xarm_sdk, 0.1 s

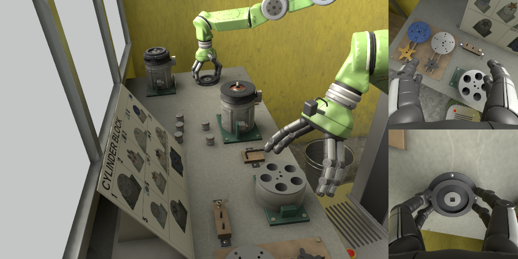R 510 -567 19, 0 0 -100, 100 8 0, 81, tips 18 -49 146, 18 48 147, -18 47 147, -18 -49 147. L 591 288 200, 54 9 -84, 21 -98 3, 126, tips 18 74 147, 18 -74 147, -18 -74 147, -18 74 147. Base. Camera 899 690 637, -19 -80 -57, -96 29 -8
right.set_servo_cartesian([509.8, -566.5, 19.1, 179.9, 0.2, 94.9])
right.set_gripper_position(545)
right.move_thumb(18.2, -48.6, 146.4)
right.move_index(18.4, 48.2, 146.7)
right.move_middle(-18.4, 47.4, 146.8)
right.move_ring(-18.4, -48.9, 146.7)
left.set_servo_cartesian([590.8, 288.5, 199.8, 178.1, -33.1, 13.4])
left.set_gripper_position(850)
left.move_thumb(18.4, 74.0, 146.6)
left.move_index(18.4, -74.1, 146.5)
left.move_middle(-18.4, -74.1, 146.5)
left.move_ring(-18.4, 74.1, 146.5)
base.move(0.0, 0.0, 0.0)

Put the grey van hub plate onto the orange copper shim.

right.set_servo_cartesian([509.2, -566.3, 16.9, 180.1, 0.1, 94.9])
right.set_gripper_position(459)
right.move_thumb(18.2, -39.6, 146.3)
right.move_index(18.4, 40.2, 146.7)
right.move_middle(-18.4, 42.4, 146.8)
right.move_ring(-18.4, -41.0, 146.6)
left.set_servo_cartesian([591.3, 288.1, 199.7, 178.1, -33.0, 13.4])
base.move(-0.1, 0.1, 0.0)
